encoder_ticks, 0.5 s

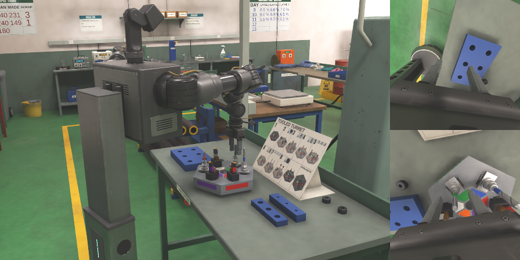R joints 93 -3 -120 69 -62 13 0, 569 -31 143, 0 0 -100, -26 -97 0, 58. L joints 108 55 -120 110 -72 5 -142, 470 401 232, 0 0 -100, 96 -27 0, 58. Torso joints 898. Base. Camera -721 -1260 751, 62 74 -27, 76 -65 -2
3101,2011,685,2835,1338,2191,2048,58,3282,2669,681,3303,1224,2103,429,58,898,0,0,2048

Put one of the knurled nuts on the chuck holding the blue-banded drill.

3179,2112,755,2978,1269,2196,2151,58,3282,2666,681,3303,1223,2103,432,58,898,0,0,2048
